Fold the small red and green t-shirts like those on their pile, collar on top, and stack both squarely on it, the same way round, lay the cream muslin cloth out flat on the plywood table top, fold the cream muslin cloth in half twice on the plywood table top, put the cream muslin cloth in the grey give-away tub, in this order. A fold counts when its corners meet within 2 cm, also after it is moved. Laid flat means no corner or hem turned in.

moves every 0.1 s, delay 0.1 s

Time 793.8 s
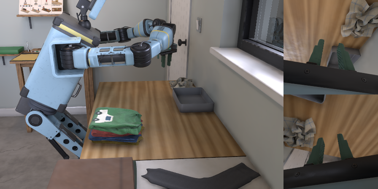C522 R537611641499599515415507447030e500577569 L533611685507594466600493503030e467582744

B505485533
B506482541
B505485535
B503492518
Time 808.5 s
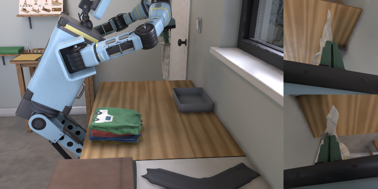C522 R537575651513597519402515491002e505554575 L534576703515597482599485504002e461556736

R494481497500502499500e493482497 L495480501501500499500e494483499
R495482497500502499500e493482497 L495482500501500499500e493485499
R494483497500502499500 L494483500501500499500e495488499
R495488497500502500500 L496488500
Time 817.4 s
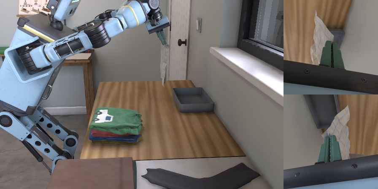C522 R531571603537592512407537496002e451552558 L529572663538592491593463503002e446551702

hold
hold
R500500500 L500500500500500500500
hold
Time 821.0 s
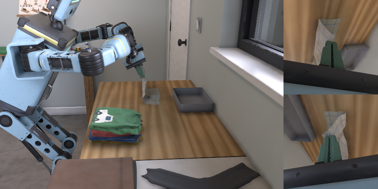C522 R501618603541590512409542496002e448577527 L498619663542590491591458504002e439575735

R483516498 L483516500
R483516499 L484516500e497502504
R484516499500500501500 L484515500e497503504
R485516498 L484515500501500501500
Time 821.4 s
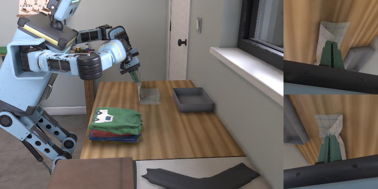C522 R493625603541590513409541496002e446580524 L490626662542590491591458504002e437577738

R485515498 L485515500
R485514498499501501500 L485515500500499501500
R485515498499500502500e498503496 L485515500500499501500
R485514499 L486514500
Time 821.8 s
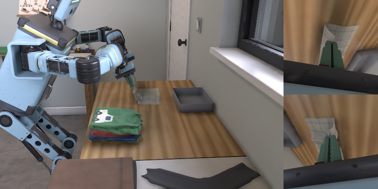C522 R487631603539591512409540495002e445583522 L484632662541591491591459505002e436580740

R486513499500500501500 L487513500501500501500
R487513498 L487512501501500501500
R487512498 L487513500
R488512499499501501500 L488513500500500501500
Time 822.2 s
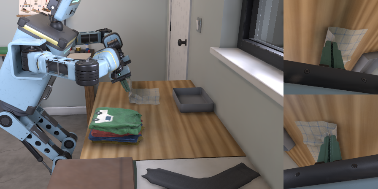C522 R481636603539591513408540495002e444585520 L478638661540591491592460504002e435583741

R488512499 L489512501
R489511499 L489511501501500501500
R489511498500500501500 L489511500
R490510498 L490510500
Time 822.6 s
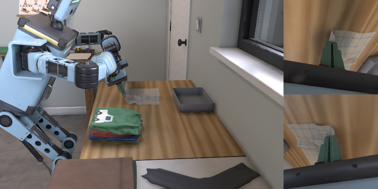C522 R475642602537592513408538496002e444588519 L473643661539592491592462504002e435586741

R491509498 L491509501500500501500
R492508499499500501500 L492508501
R495505499 L495505501
R498502499 L498502501
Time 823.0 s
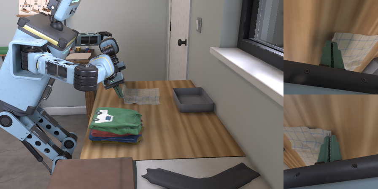C522 R472645602536592513407537496002e443590519 L470646661538592490593463504002e434588742

Le501497498
L501500501
hold
hold
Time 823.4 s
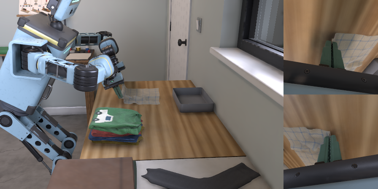C522 R472645602536592513407537496002e443590519 L470646661538592490593463504002e434587742

R499502499 L499502501
R497505499 L497505501
R495506499 L495506501
R494506499 L494506500501499500500
R494506498 L493506500
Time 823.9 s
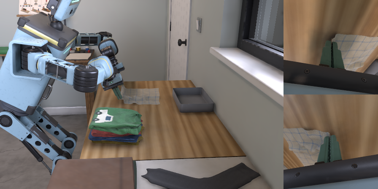C522 R470647602536592513407537496002e443591519 L468648661538592490593463504002e434589742

R493506498 L493507500
R491506499 L492506501
R491505499 L491504501501500501500
R491503498499500502500 L490503501501500502500
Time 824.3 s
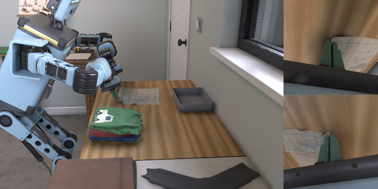C522 R467649602536592513407537496002e442593518 L464650661537592491593463504002e433591742

R490503498 L490503500500500502500
R490503498499501502500e500499498 L490503500500500502500
R491502498499501502500e501497500 L491502501501500502500
R492501499499500502500 L492501501501500502500
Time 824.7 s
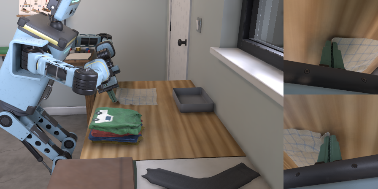C522 R462650602534593512406535496002e442593518 L460651661535593490594466504002e433591742

R493501499499500502500 L493501501
hold
R499500499 L499500501
hold
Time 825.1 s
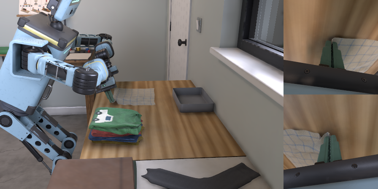C522 R460651602532594512406533496002e442593518 L457652661533594490594467504002e433592742

hold
R501500499500500500514 L501500501501499501514
R501499499
L501499500500500500500
hold
